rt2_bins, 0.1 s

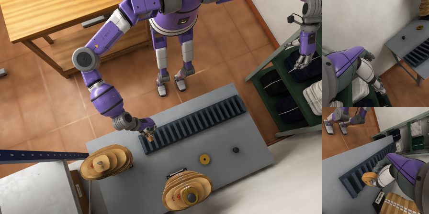R 501 -315 127, 54 -1 -84, -34 91 -23, 12, tips 15 32 124, 24 60 126, 6 60 125, -10 41 57. L 366 428 323, 0 0 -100, -100 0 0, 96, tips 15 12 123, 21 -106 124, 4 -106 125, -13 -107 122. Base. Camera 630 -283 1187, -23 6 -97, 28 96 0

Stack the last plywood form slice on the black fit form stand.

0 126 127 136 119 123 139 255 128 128 128 128 128 128 128 128 128 128 128 128 128 128 128 128 128 128 0 128 128 128 128 128 128 128 128 128 128 128 128 128 128 128
